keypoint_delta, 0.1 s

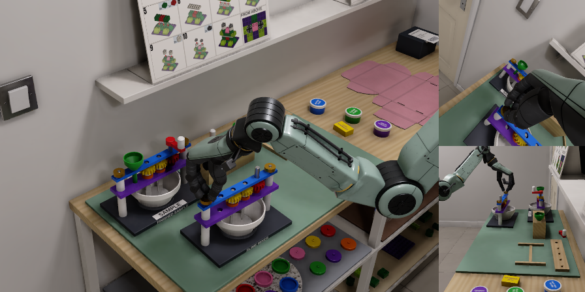R -5 817 993, 1 100 0, -79 1 62, 7, tips 20 44 149, 31 72 151, 8 69 150, -13 48 80. Base. Camera 1000, 1 57 82, 100 -3 0

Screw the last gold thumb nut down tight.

R501499501497500511497500491t500500500i499498499m500500500r500500500 B500500500
